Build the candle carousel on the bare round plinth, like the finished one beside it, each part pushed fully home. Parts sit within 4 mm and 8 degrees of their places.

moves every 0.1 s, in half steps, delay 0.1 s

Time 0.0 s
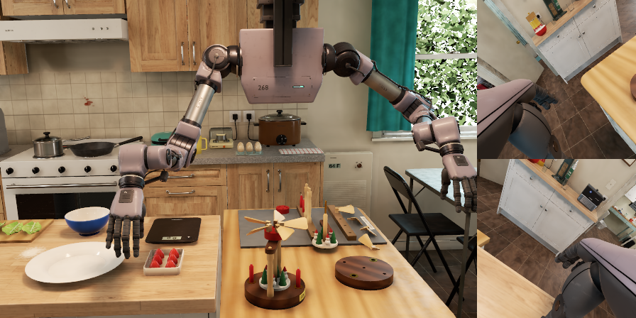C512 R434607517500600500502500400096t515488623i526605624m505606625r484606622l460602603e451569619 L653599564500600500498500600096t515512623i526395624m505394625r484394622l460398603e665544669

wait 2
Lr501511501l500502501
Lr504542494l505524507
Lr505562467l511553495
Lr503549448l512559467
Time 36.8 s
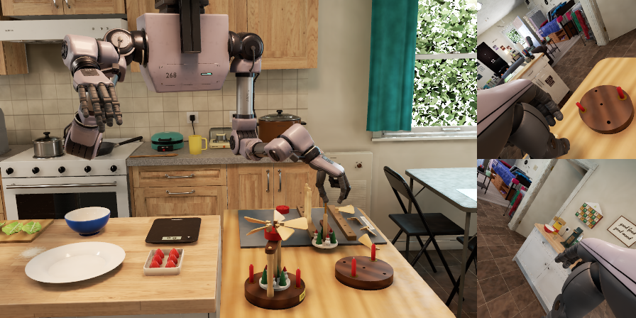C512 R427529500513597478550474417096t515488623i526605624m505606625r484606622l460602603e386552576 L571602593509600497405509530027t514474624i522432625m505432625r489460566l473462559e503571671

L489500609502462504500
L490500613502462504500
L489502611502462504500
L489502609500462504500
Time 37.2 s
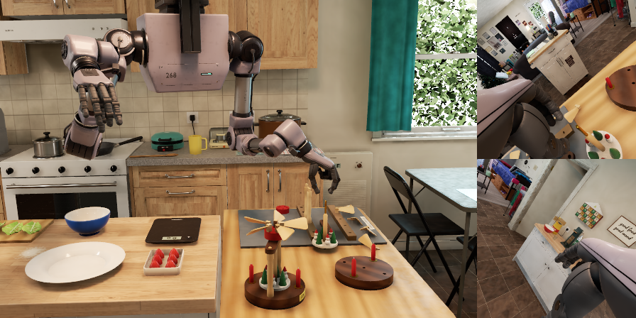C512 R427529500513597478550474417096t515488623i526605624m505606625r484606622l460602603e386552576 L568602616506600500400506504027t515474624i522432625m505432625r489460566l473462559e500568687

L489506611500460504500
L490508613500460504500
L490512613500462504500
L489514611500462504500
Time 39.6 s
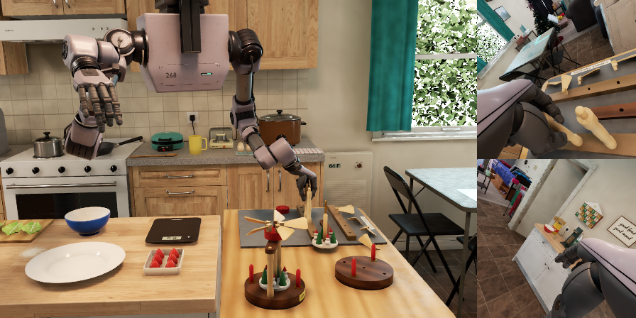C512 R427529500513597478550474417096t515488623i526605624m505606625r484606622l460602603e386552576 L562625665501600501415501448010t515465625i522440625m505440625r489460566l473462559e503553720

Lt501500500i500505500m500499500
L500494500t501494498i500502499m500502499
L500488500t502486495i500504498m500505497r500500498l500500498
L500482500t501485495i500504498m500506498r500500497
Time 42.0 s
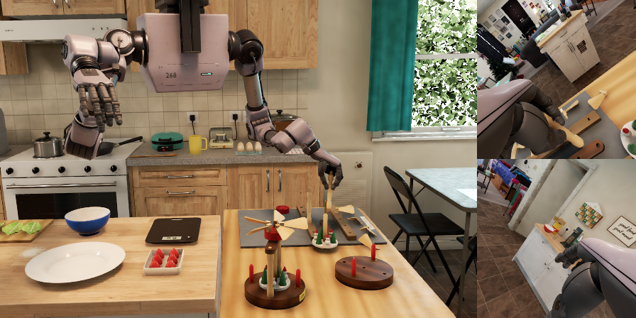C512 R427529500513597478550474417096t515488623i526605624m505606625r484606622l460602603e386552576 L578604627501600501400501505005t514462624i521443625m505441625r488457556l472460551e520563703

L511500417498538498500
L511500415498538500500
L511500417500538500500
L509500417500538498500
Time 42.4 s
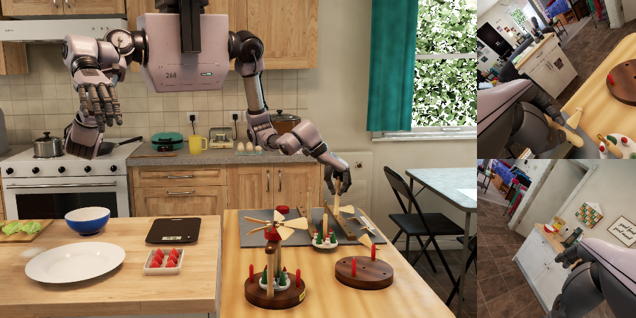C512 R427529500513597478550474417096t515488623i526605624m505606625r484606622l460602603e386552576 L581604609502600501405502532005t514462624i521443625m505441625r488457556l472460551e521567690

L511498419498538498500
L511498419498538500500
L511498417500538500500
L511500417500536500500
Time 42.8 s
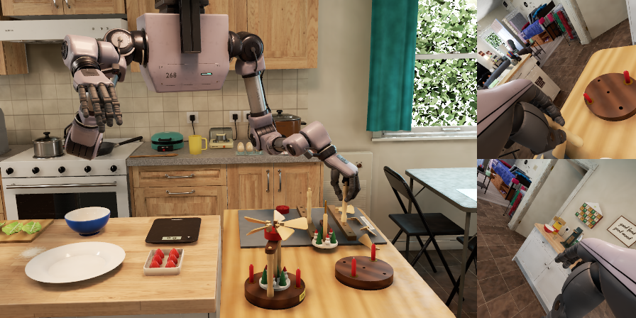C512 R427529500513597478550474417096t515488623i526605624m505606625r484606622l460602603e386552576 L583604592503600500417502556005t514462624i521443625m505441625r488457556l472460551e524569678

L511500417498536498500
L509502415498538498500
L495514416498536500500
L481530419500532500500
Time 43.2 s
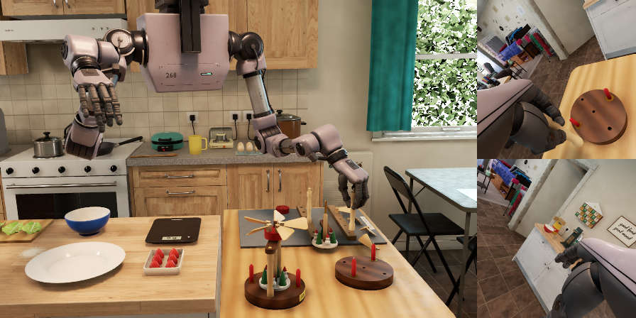C512 R427529500513597478550474417096t515488623i526605624m505606625r484606622l460602603e386552577 L584605575503600499435503576005t514462624i521443625m505441625r488457556l472460551e527569664

L461552439500520500500
L450564458498510500500
L462558481
L485542493
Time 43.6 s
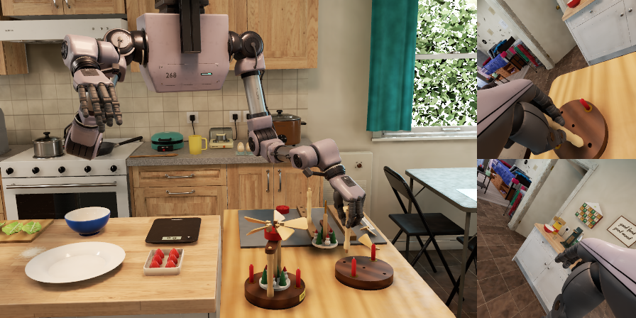C512 R427529500513597478550474417096t515488623i526605624m505606625r484606622l460602603e386552576 L576617565503600498443503582005t514462624i521443625m505441625r488457556l472460551e520569655

L500522500500500498500
hold
L500500502500500500500
hold
L500500500
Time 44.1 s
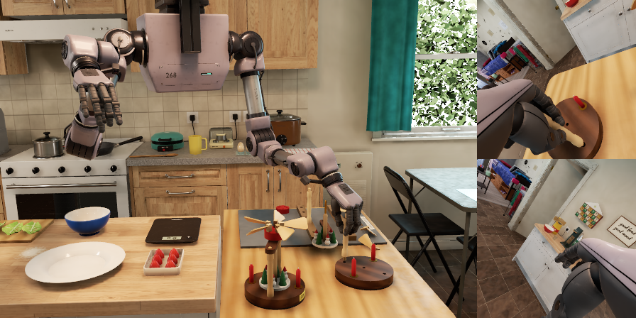C512 R427529500513597478550474417096t515488623i526605624m505606625r484606622l460602603e386552576 L576619565503600498443503582005t514462624i521443625m505441625r488457556l472460551e519569655

L500502500
L500504498
L500506500
L500506500
L500508500
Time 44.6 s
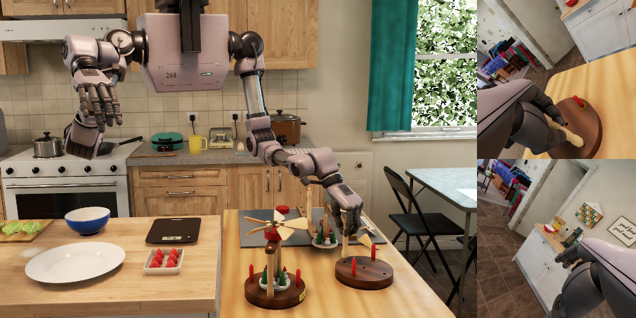C512 R427529500513597478550474417096t515488623i526605624m505606625r484606622l460602603e386552576 L576620565503600498443503582005t514462624i521443625m505441625r488457556l472460551e519569655

L500508500
L500508500
L500508500
hold
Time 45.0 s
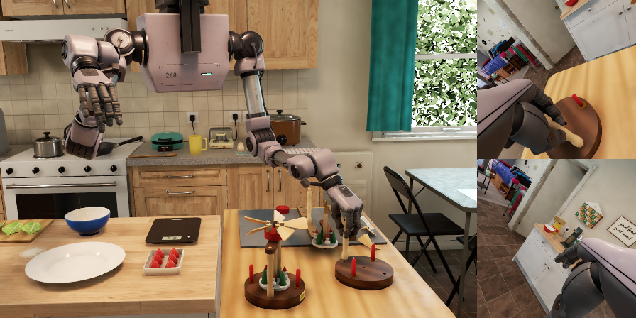C512 R427529500513597478550474417096t515488623i526605624m505606625r484606622l460602603e386552576 L576622565503600498443503582005t514462624i521443625m505441625r488457556l472460551e519569655

hold
hold
L496508502t503478491i499509497m500513494
L496512504500500498500t504477490
L495516506i499510496
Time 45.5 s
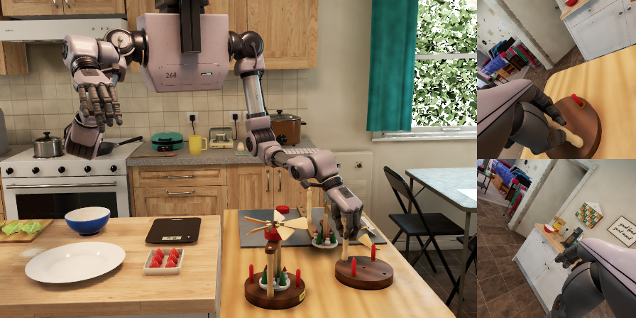C512 R427529500513597478550474417096t515488623i526605624m505606625r484606622l460602603e386552576 L576623565504600498443504582005t515462624i521443625m505441625r488457556l472460551e519569655

L495518506500500498500m500514493
L495520506
L495522506498500500500
hold
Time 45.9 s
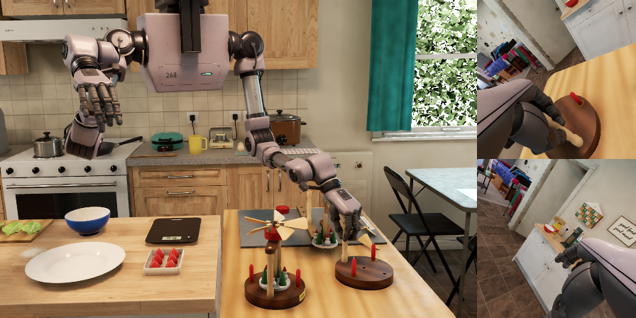C512 R427529500513597478550474417096t515488623i526605624m505606625r484606622l460602603e386552577 L576625565506600497443506582004t515461624i521443625m505441625r488457556l472460551e518569656

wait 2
L498508504
L498506502
L498504500
L498502500t501483493i499507497m500510495
Lt500494498i500502499m500504498
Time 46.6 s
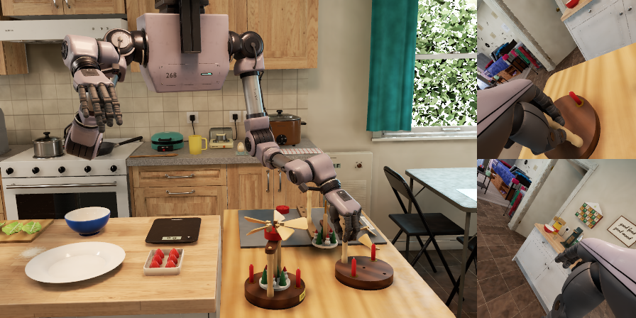C512 R427529500513597478550474417096t515488623i526605624m505606625r484606622l460602603e386552576 L576625565505600497443506582005t515462624i521443625m505441625r488457556l472460551e518569656

Lt500501500i500499500m500499500
hold
Lt500501500
Li500499500m500500499
Lt500503500i500497500m500498500
Lt500509500i501492500m500493500r500501503l500501502
Lt500510500i501490500m500490500r500501505l500501504
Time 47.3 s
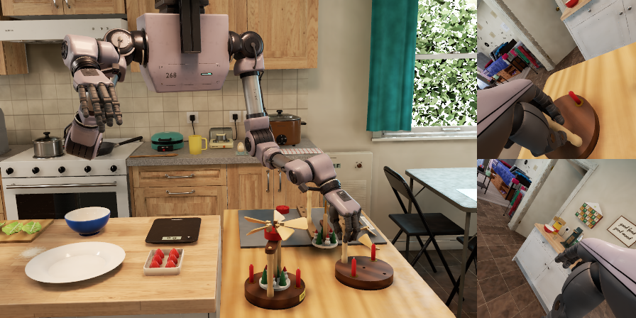C512 R427529500513597478550474417096t515488623i526605624m505606625r484606622l460602603e386552576 L575625565505600497443506582012t515465624i522439625m505437625r488457556l472460551e518569656

Li501494500m500494500r500501505l500501504
Lm500499500r500501505l500501505
Lm500502500r500501505l500501504
L500498500r500501504l500501503
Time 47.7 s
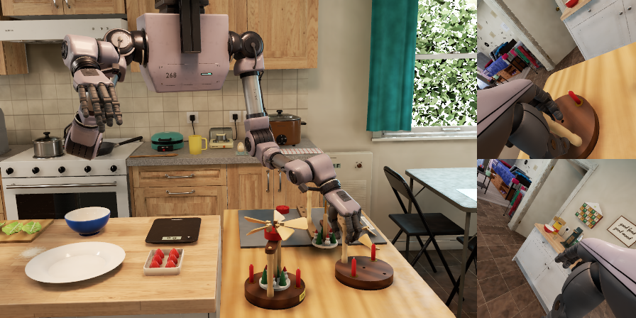C512 R427529500513597478550474417096t515488623i526605624m505606625r484606622l460602603e386552576 L575625565505600497443506582028t515474624i522431625m505430625r489459563l473462557e518569656

L500490500l500501502
L500480500
L500466500
L498454502
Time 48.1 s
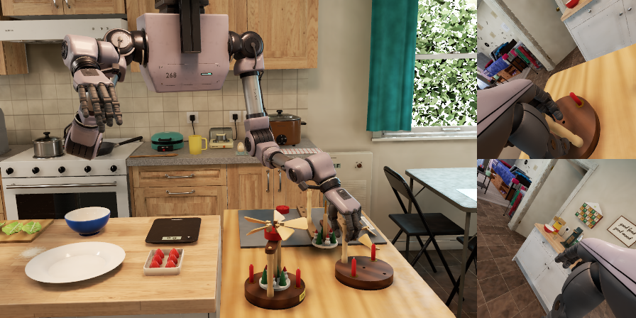C512 R427529500513597478550474417096t515488623i526605624m505606625r484606622l460602603e386552576 L575622565505600497443506582028t515474624i522431625m505432625r489460566l473463559e518570656

L496446502
L496442502
L496442502
L497448508
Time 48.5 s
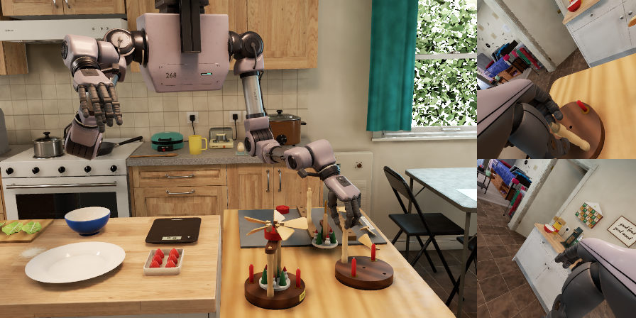C512 R427529500513597478550474417096t515488623i526605624m505606625r484606622l460602603e386552576 L575611565505600496443506582028t515474624i522431625m505432625r489460566l473463559e518570657

L493466537502498502500
L490486571504498502500m500501500
L487498589504498504500t501499500i500499500
L488498591504498504500t501492499i500503500m500503499r500500499l500500499
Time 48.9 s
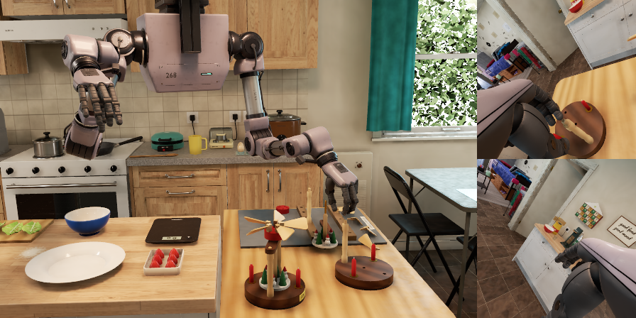C512 R427529500513597478550474417096t515488623i526605624m505606625r484606622l460602603e386552576 L573605575505600498442504582027t515474624i522431625m505432625r489460566l473463559e518570668

L488498591504498504500t500499500i500501500m500500501r500500501l500499500
L488498591502498504500t500496499i500501500m500502500r500501500
L488498591504498504500t500504501m500499501r500500501l500500501
L487498583504498504500t500503501
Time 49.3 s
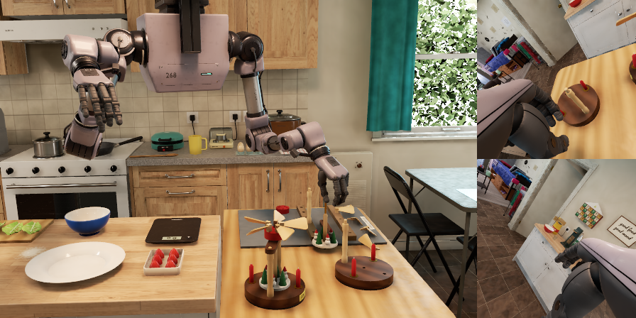C512 R427529500513597478550474417096t515488623i526605624m505606625r484606622l460602603e386552576 L570604594502600500441501581022t515470623i522433625m505434625r489460566l473462559e520567689

L492498553m500499500
L498500520500500502500
hold
hold
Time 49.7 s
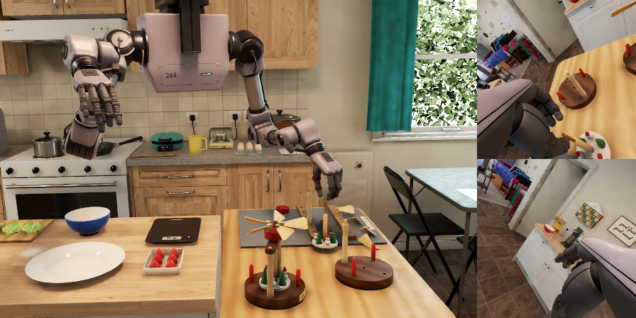C512 R427529500513597478550474417096t515488623i526605624m505606625r484606622l460602603e386552576 L569604604501600501440499580025t515473624i522433625m505433625r489460566l473462560e522565697

L502516504
L503534508498500502500
L503554508
L500562504498500500500
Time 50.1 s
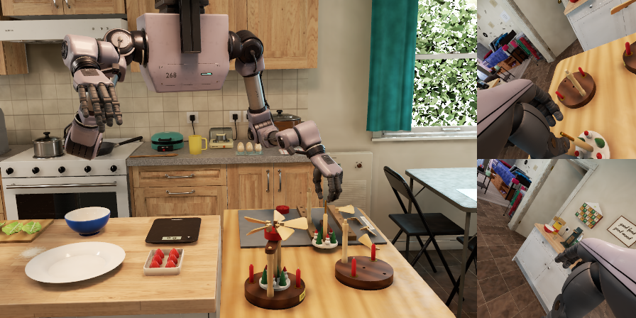C512 R427529500513597478550474417096t515488623i526605624m505606625r484606622l460602603e386552576 L569608605500600501440499580026t515473624i522433625m505433625r489460566l473462560e522564698

L498564500
L500556500t500498500m500502500
L502542500t500494500i500503501m500505500
L500526500
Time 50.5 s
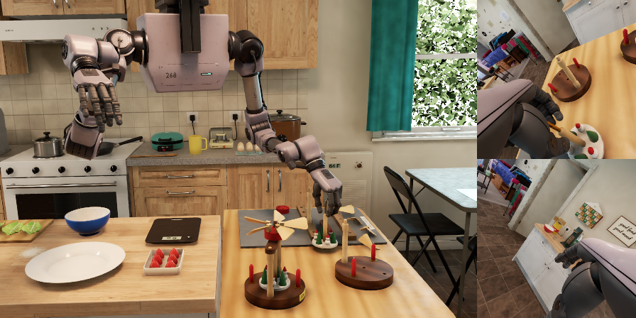C512 R427529500513597478550474417096t515488623i526605624m505606625r484606622l460602603e386552576 L569621605500600501440499580024t515472625i522433625m505434625r489460566l473462560e518565696

L500512502t500495500i500504500m500505500
L500504500t500495500i499506500m500505500
Lt500496500i499506500m500505500
Lt500495500i499506500m500505500
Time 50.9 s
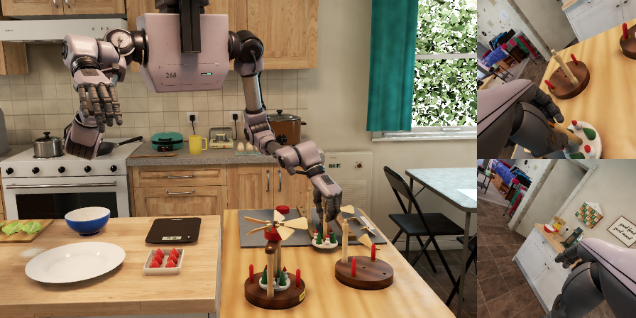C512 R427529500513597478550474417096t515488623i526605624m505606625r484606622l460602603e386552576 L569623605500600500440500580011t515465625i522439626m505441625r489460566l473462560e518566696

Lt500500499i499507500m500505500
Lt500495498i500503499m500502499l500500499
Lt501487495i500505497m500503497r500500497l500500498
Lt502480493i500506496m500505496l500500497
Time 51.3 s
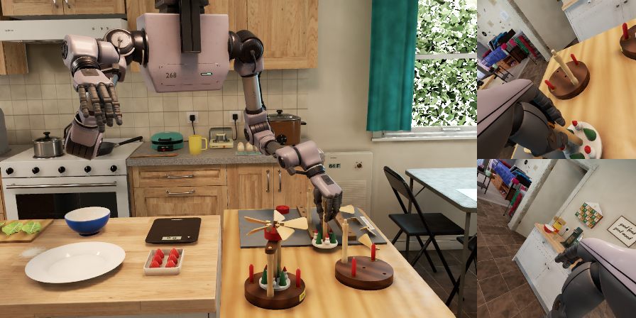C512 R427529500513597478550474417096t515488623i526605624m505606625r484606622l460602603e386552576 L569623605500600500440500580008t515466624i521443626m505444625r489460566l473462559e518566696

Li499508497m500507497r500500497
Lt502484495r500500497l500500498
L500494500m500508497r500500497l500500498
L500488500i499509497m500508496r500500497l500500498
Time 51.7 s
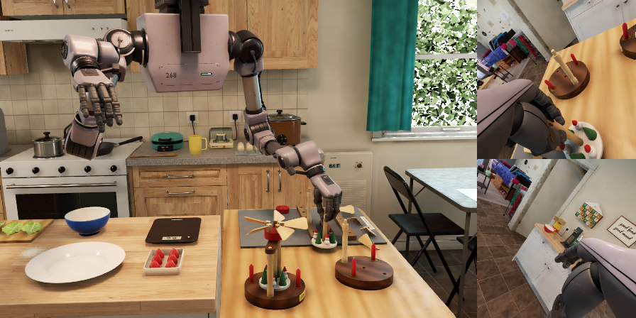C512 R427529500513597478550474417096t515488623i526605624m505606625r484606622l460602603e386552576 L569623605500600500440500580005t515463624i521442626m505443625r489460562l473462556e518566696

L500482500r500500497l500500498
L500476500
L500472500r500499497l500499498
L500472500
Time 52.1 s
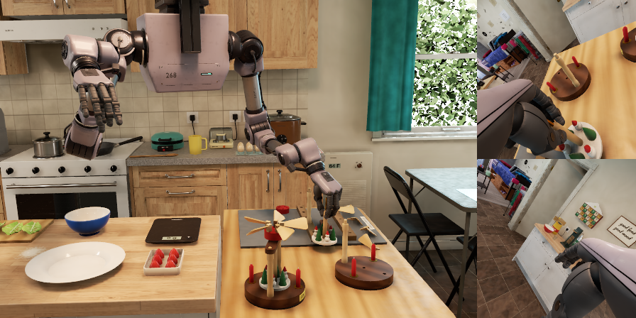C512 R427529500513597478550474417096t515488623i526605624m505606625r484606622l460602603e386552576 L569619605500600500440500580005t515463624i521442625m505443625r488459558l473462554e519565697

L500482500
Lr500499499l500499498
hold
hold
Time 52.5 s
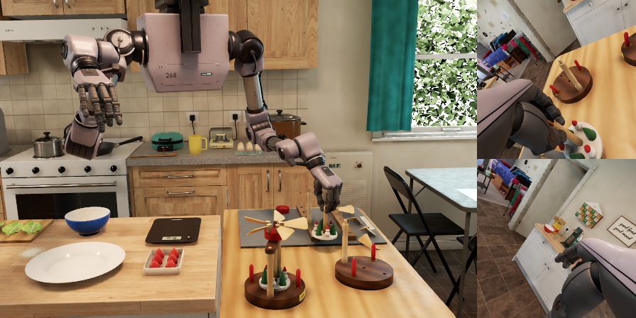C512 R427529500513597478550474417096t515488623i526605624m505606625r484606622l460602603e386552576 L569616605500600500440500580005t515463624i521442625m505443625r488458556l472461552e520565698

L524464504500504500500
L549428504500506500500
L565416486500510498500
L561432459498512500500
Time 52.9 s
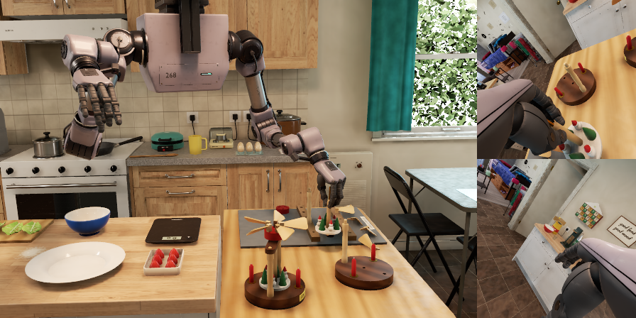C512 R427529501513597478550474417096t515488623i526605624m505606625r484606622l460602603e386552576 L575607605500600500443500582005t515463624i521442625m505443625r488458556l472461551e535560701

L552458429498514500500
L547482412498514498500
L540496398498514498500
L539500396498514498500
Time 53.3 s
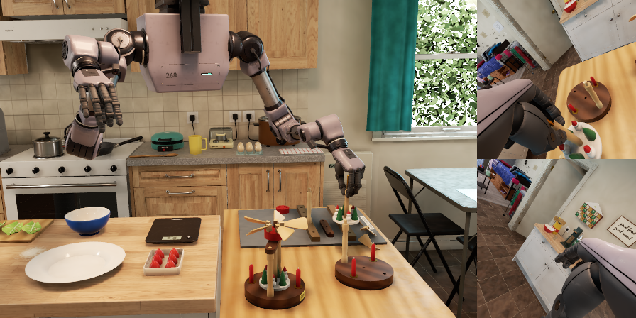C512 R427529500513597478550474417096t515488623i526605624m505606625r484606622l460602603e386552576 L586600590501600499451501587005t515463624i521442625m505443625r488458556l472461551e543562684

L539498396498514498500
L535502397498514498500
L522514402498514498500
L503530411498512498500
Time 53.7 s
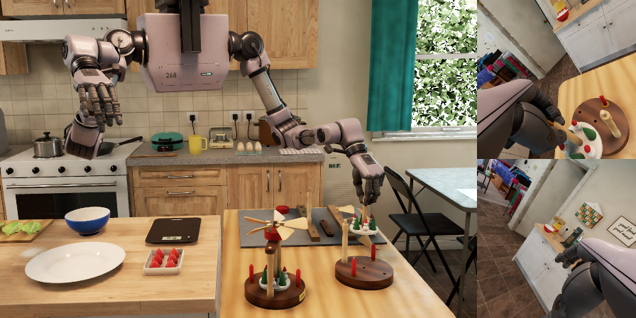C512 R427529500513597478550474417096t515488623i526605624m505606625r484606622l460602603e386552576 L594600569501600498460502592005t515463624i521442625m505443625r488458556l472461551e543563659

L478552430498510498500
L460564453498506498500
L466560479
L483542493
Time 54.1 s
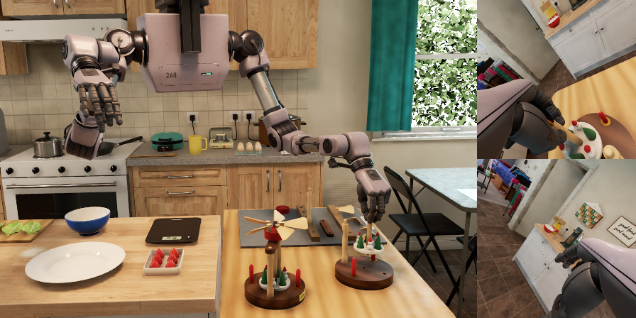C512 R427529500513597478550474417096t515488623i526605624m505606625r484606622l460602603e386552576 L589611555501600497467503594005t515463624i521442625m505443625r488458556l472461551e536563647

L498522500
hold
hold
hold
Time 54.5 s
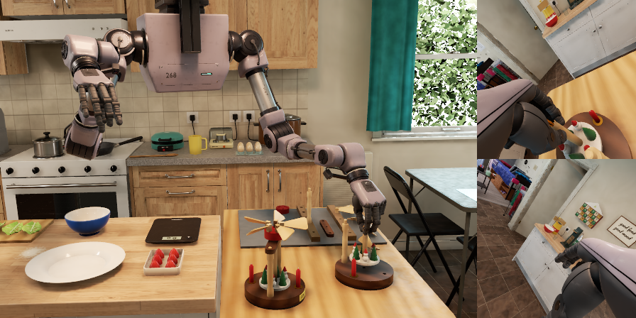C512 R427529500513597478550474417096t515488623i526605624m505606625r484606622l460602603e386552576 L588615555501600497466504594005t515463624i521442625m505443625r488458556l472461551e535564647

hold
hold
L502500502
hold
hold
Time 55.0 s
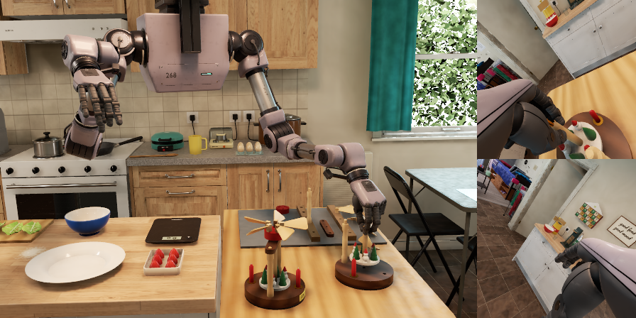C512 R427529500513597478550474417096t515488623i526605624m505606625r484606622l460602603e386552576 L588615555502600497466504594005t515463624i521442625m505443625r488458556l472461551e535564647

hold
L498500498
L496502498
L496504498
L500504500
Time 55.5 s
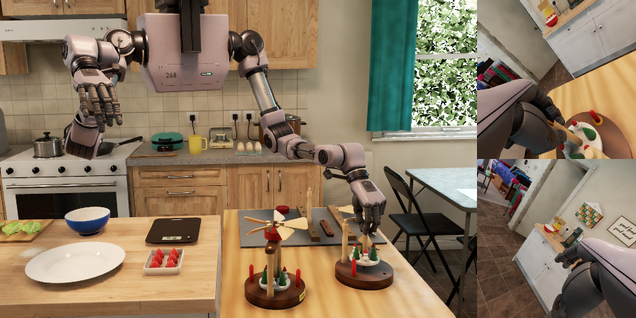C512 R427529500513597478550474417096t515488623i526605624m505606625r484606622l460602603e386552576 L588615555502600497466504594005t515463624i521442625m505443625r488458556l472461551e535564647

L502504500
hold
L500504500
L498506500
